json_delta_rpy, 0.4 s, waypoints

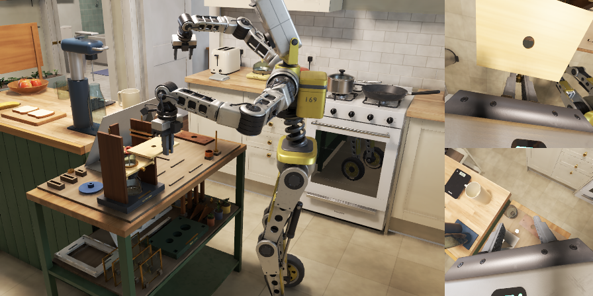R 558 -207 451, 25 -51 -82, -90 -44 0, 60. L 405 480 252, 3 -1 -100, -35 -94 0, 13. Base. Camera -42 1710 804, 19 -90 -38, -98 -21 1

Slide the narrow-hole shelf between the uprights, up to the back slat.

{"right": {"position": {"x": 0.0, "y": -0.1, "z": 0.0}}, "left": {"position": {"x": 8.0, "y": -2.8, "z": -1.1}, "rotation": {"roll": 0.0, "pitch": -0.5, "yaw": -0.5}, "grip": 0.00}}
